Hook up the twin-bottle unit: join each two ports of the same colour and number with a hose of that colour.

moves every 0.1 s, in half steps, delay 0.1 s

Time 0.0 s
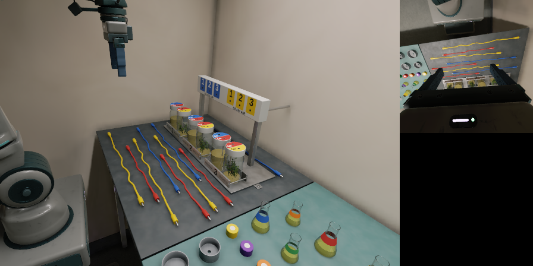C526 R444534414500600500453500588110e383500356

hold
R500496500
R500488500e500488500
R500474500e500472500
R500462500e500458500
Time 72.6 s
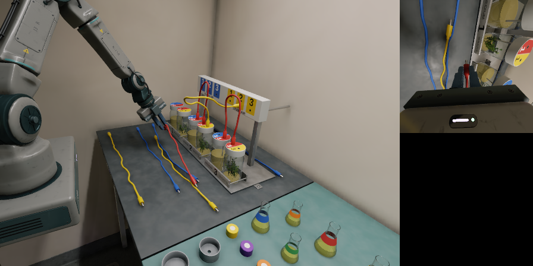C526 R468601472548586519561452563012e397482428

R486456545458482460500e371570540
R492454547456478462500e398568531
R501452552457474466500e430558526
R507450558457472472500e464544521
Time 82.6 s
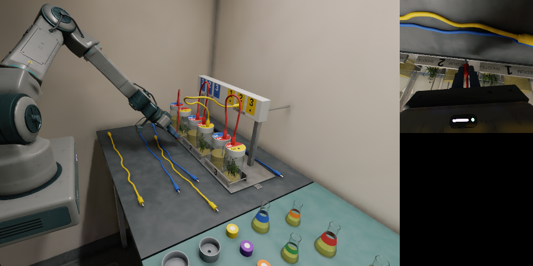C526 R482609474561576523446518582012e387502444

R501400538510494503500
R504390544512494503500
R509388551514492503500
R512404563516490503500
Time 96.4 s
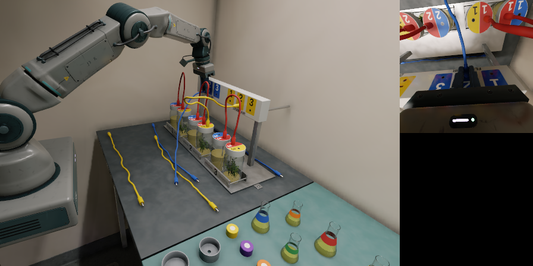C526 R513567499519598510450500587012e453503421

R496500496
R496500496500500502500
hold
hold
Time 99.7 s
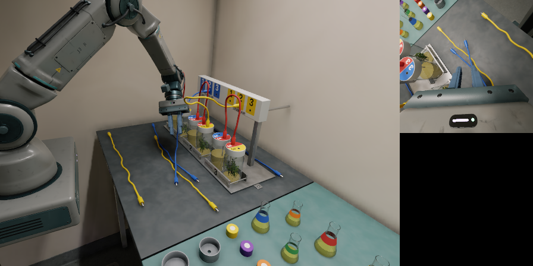C526 R485594436514580441402519503021e450490410

R499544450481482514500
R500534460487488509500
R499526470490492505500
R501512484
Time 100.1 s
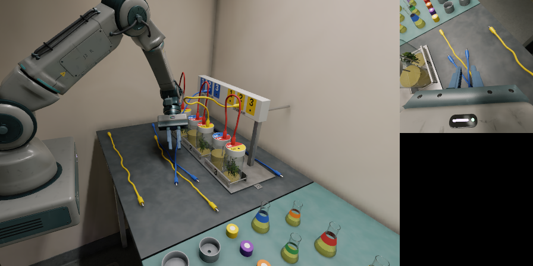C526 R485604425515572432401509487021e454495412

R499504494
hold
hold
R503514486500500502505
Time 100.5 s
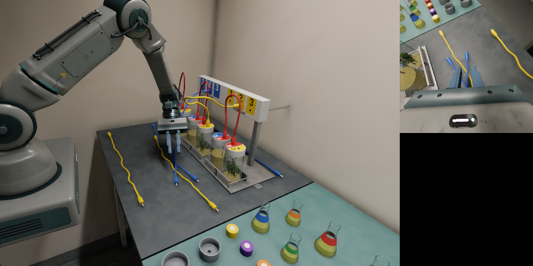C526 R485605423516571431401508485021e455496412

R507530469
R512546451
R513554443
R511554441
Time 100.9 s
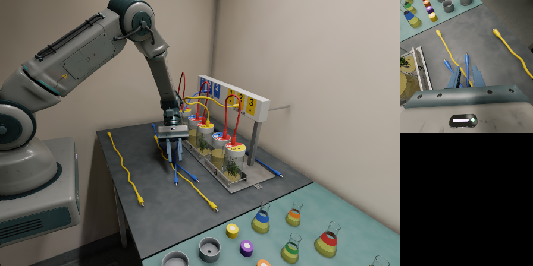C526 R486612416515571431401507485026e457498411

R509548447
R509536461
R506526473
R503514488
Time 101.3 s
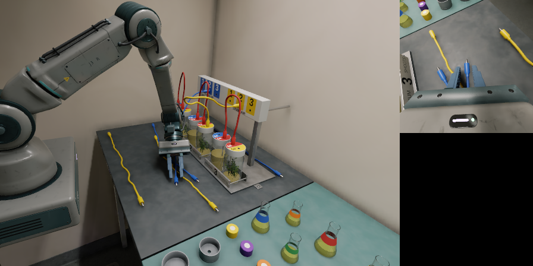C526 R488622406515571431401507485026e462503410

hold
hold
R500500500500500500474
hold
hold
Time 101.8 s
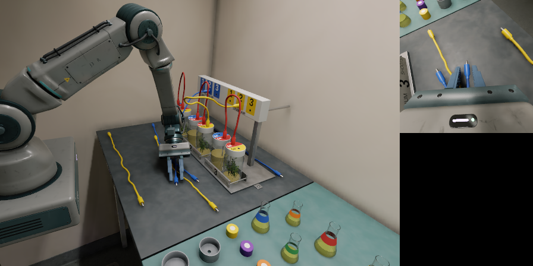C526 R489622406515571431401507485014e462503410

hold
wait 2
R500488502502500498500
R500474504506502495500
R495464516515506493500
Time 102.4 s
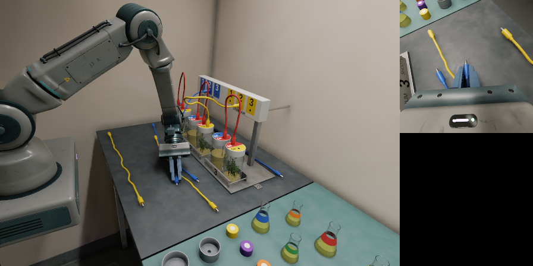C526 R489621406516571432401508485012e461500409

R493462531525508492500
R489460551535512489500
R484456564541514488500e468440457
R481454574547518488500
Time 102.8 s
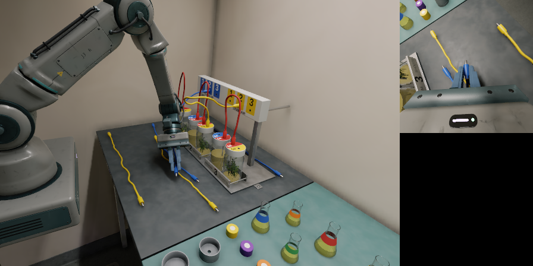C526 R487613413517582445402517494012e455489402

R479452580549518490500
R481452584549518490500
R484450586547520490500
R486450586547520492500
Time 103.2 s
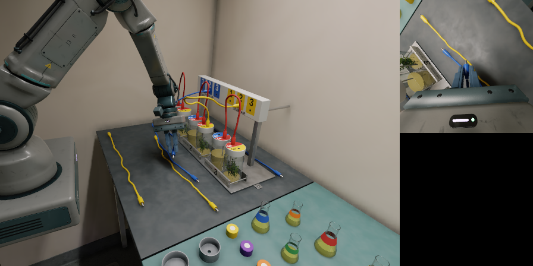C526 R483605428519594470403523511012e448481396

R488450587547520492500
R492448587549520492500
R498446587549520492500
R506446584549520492500
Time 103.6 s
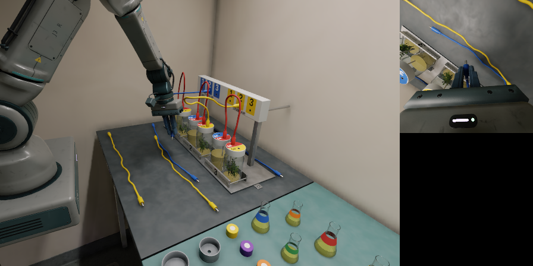C526 R480594445522597499408521532012e440474391

R513448581549522492500
R525452578549522490500
R537454575549520488500
R548462564545518488500
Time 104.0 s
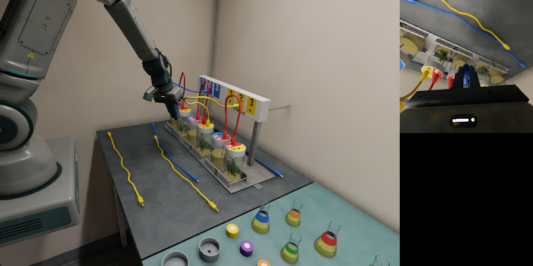C526 R484583464532589532416511554012e432470391

R555472553539516486500
R560484539533514487500
R557490529527510488500
R548502516517508490500
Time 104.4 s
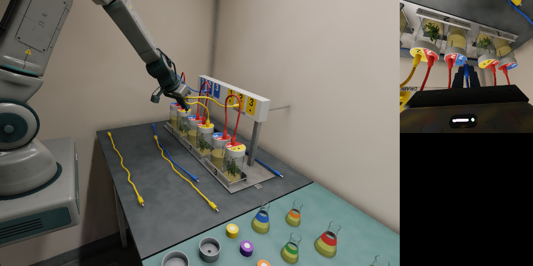C526 R493578474542577549423502563012e427471400

R531512505
R514514501504502498500
R504506500
hold
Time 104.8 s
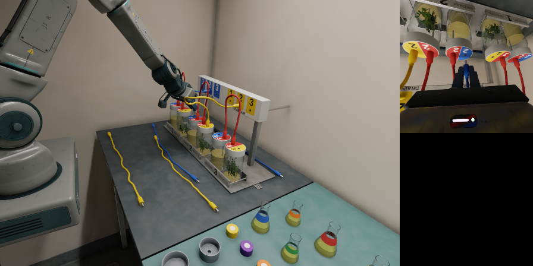C526 R500579476547570553425500566012e425474408

hold
R500508500498500502500
R500516498496500502500
R500518498496500502500
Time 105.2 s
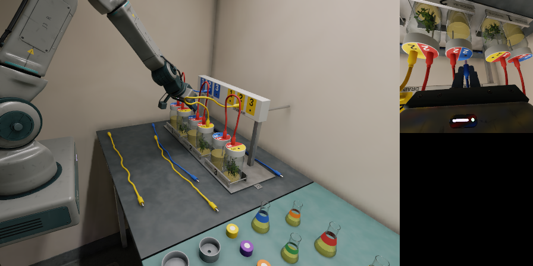C526 R500580476546571553425500566012e426475408

R498518500
R500518500
R500522500498500502500e500510518
R502522500e503510516
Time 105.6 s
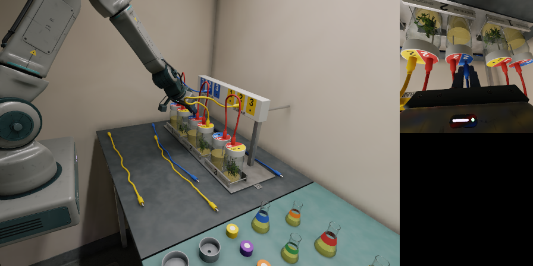C526 R500584476546572552425500566012e426476410

R502526500496500502500e507512513
R502522500
hold
hold
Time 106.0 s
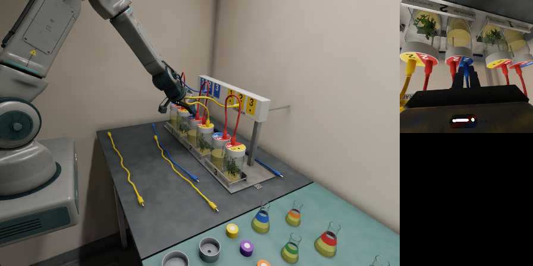C526 R500585476546572553425500566012e426477412

R502534500493502507500
R502546502491502509500
R502550502491500509500
R502552500
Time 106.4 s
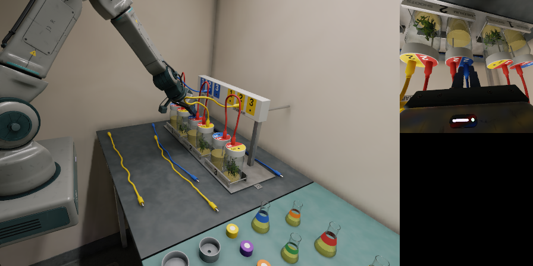C526 R500586476545573552425499566012e428478412

R500544500491500507500
hold
hold
R500528500494500503500
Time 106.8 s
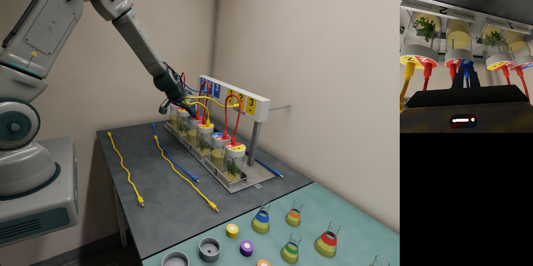C526 R500586476545573552425499566012e428478412

R500512498498500500500
R500502498500500498500
R500496498502500498500
R500494498
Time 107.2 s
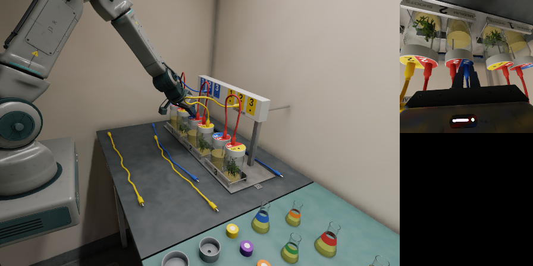C526 R500586476546572552425500566012e426477412

hold
hold
R500496498500500500510
R500500500500500500509
hold
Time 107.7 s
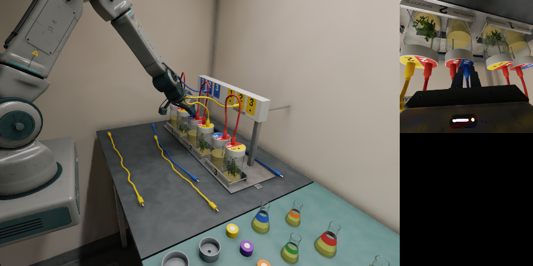C526 R500586476546572553425500566022e426477413

hold
hold
hold
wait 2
R489496485
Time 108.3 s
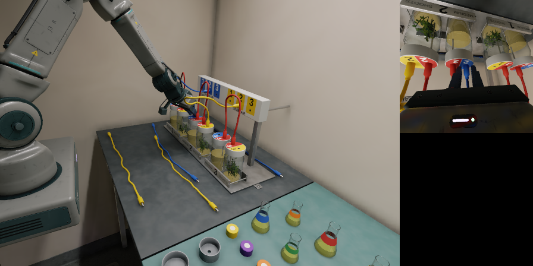C526 R500586476546572552425500566021e426477413

R473490470
R457484452500504502500
R450482440499510506500
R451488426497524514500
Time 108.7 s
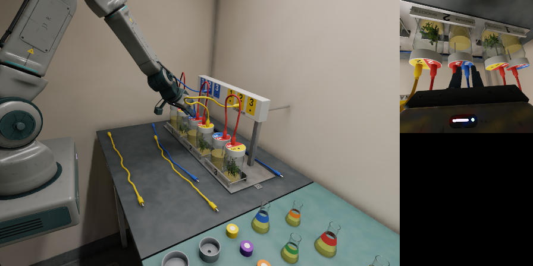C526 R494584469546572552426499567021e420472408

R452496416496534522500
R458508413496542526500
R468516417497548528500
R475524418499550528500
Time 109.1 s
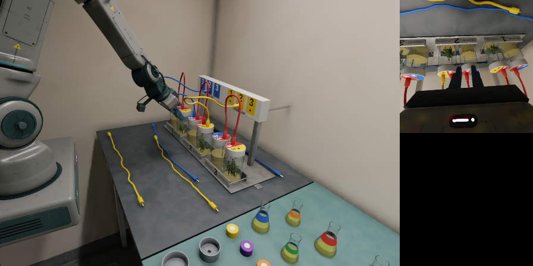C526 R486583454546579541442492581021e415467400

R477528418499550528500
R476532416499552528500
R477532418498552526500
R475534418500550524500
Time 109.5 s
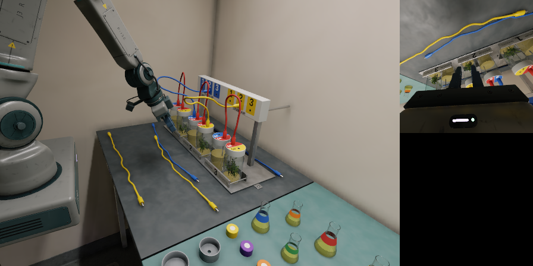C526 R481589437541588524476485596021e415465395

R477532418500550522500
R477532418500552524500
R475532418498552522500
R475532418498552522500
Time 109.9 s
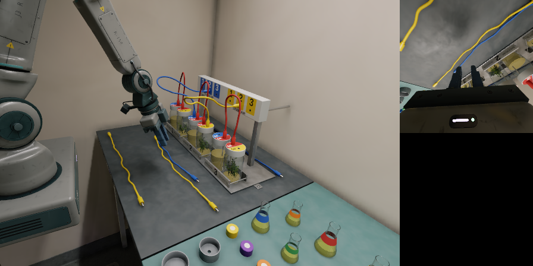C526 R476595421532594511515484598021e417465393

R473530420498552522500
R475530420498552522500
R475528422496552520500e533508489
R475526424494552521500
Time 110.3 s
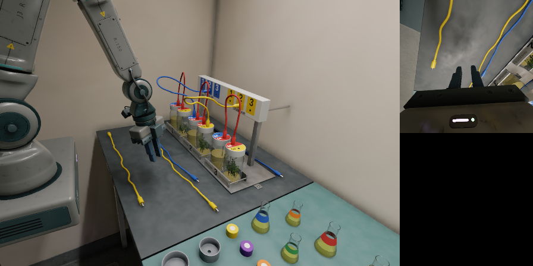C526 R470602404519598500551490585021e422466390

R475524428494548519500
R478522436493542515500
R481518445493534513500
R486514455495526509500
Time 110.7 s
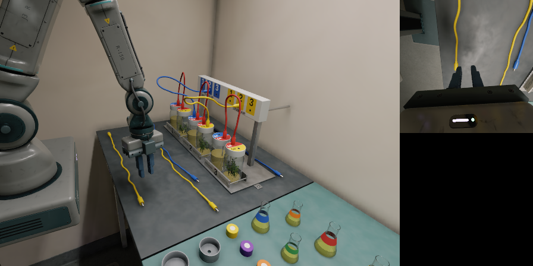C526 R465607388503600492579503561021e430468389

R489510465494516505500
R494504478496508502500
hold
hold
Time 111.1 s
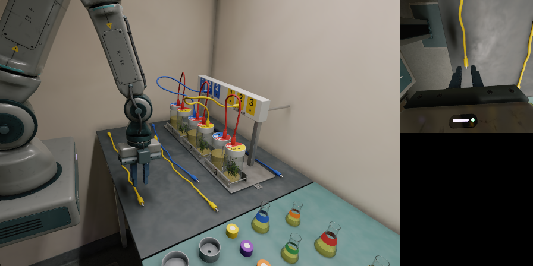C526 R463609382499599489585507552021e432469389

hold
R500522498500500500505
R500542496
R501558494500502500500
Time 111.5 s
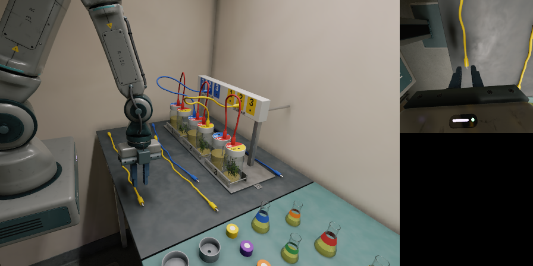C526 R463612382498599489585507552026e437472391

R499560494
R497550494
R500536496
R500518498
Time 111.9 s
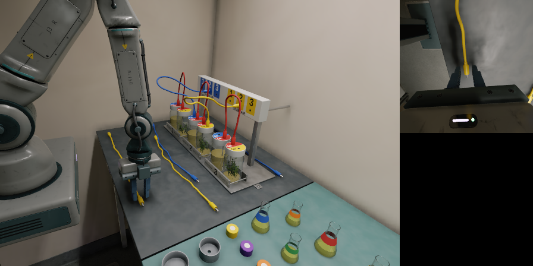C526 R463622381498599488586507551026e446478393

hold
hold
R500502500500500500474
hold
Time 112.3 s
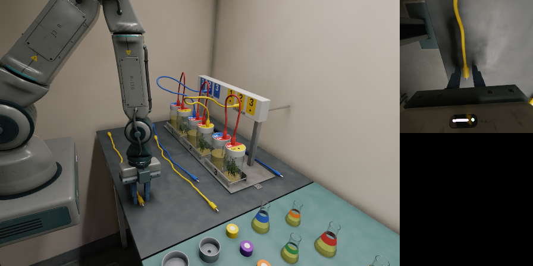C526 R463624381499599489586507551026e448479393

hold
hold
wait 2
R500484500500498500500
R500466502500496502500
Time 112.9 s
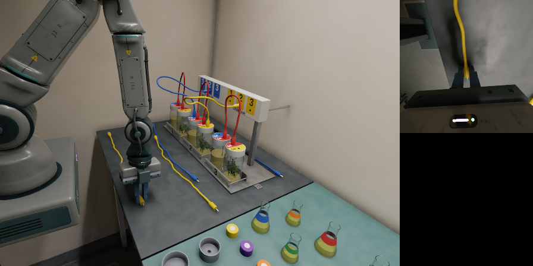C526 R463624381499599489586507551012e449480393

R499444512502492502500
R500430526502486502500
R506414540504480504500
R508404549504476504500
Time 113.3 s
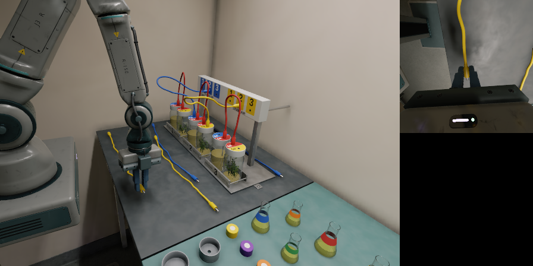C526 R464610385498600490580507560012e433469389

R513398555504472504500
R518394561504472504500
R522394564505470506500
R524396566505470506500
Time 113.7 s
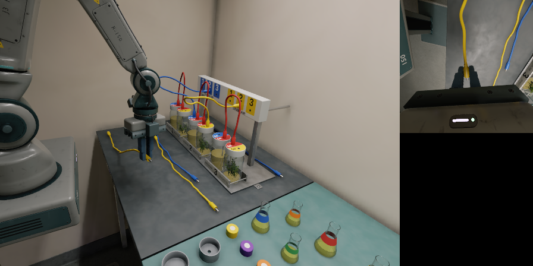C526 R466591396498600493569507572012e419463383

R528398566506470503500
R534400567506470503500
R538402569506468503500
R542406568506466501500
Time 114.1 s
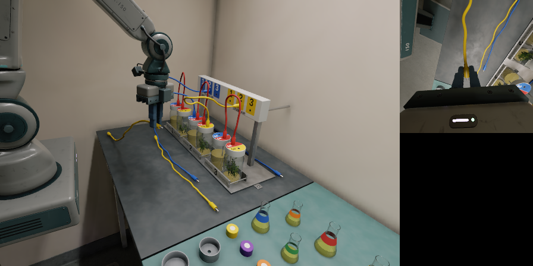C526 R473567411496600496549505587012e412460377

R546410568506466499500
R550412568506466499500
R555418571506464499500
R561424571504462500500
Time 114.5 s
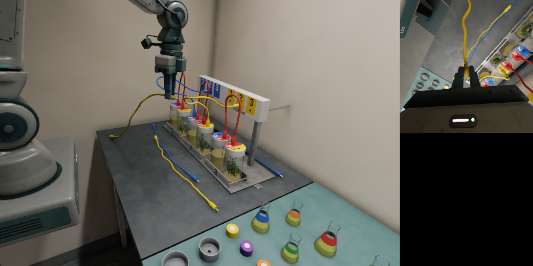C526 R483549425497600499526501597012e415462381

R567432570504460498500
R571442570506460497500
R577456569506458495500
R583472569505456493500
